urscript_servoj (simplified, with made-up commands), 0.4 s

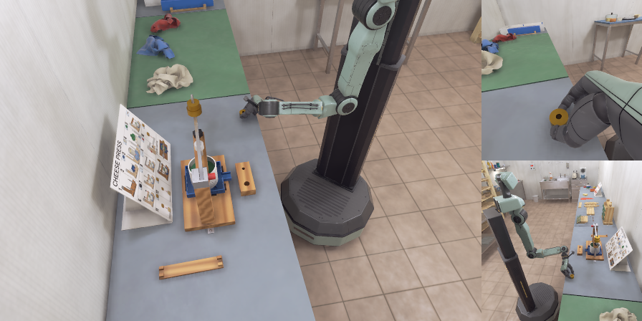R joints 41 -2 105 -51 -93 129, 284 -425 878, 17 -60 -78, -96 -28 0, 15, tips 19 33 149, 22 80 150, 8 52 84, -13 49 75. Torso joints 698. Base. Camera 1307 310 1969, -53 -39 -75, -58 82 -3
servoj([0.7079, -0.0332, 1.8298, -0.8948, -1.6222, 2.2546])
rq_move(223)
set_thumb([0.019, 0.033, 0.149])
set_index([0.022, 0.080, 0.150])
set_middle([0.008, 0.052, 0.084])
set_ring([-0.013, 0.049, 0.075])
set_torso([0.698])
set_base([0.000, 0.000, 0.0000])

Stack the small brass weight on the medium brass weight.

servoj([0.7078, -0.0253, 1.8871, -0.8989, -1.6635, 2.2050])
rq_move(254)
set_thumb([0.022, 0.059, 0.141])
set_index([0.025, 0.055, 0.142])
set_middle([0.008, 0.052, 0.078])
set_ring([-0.013, 0.050, 0.071])
set_base([0.000, 0.000, -0.0001])
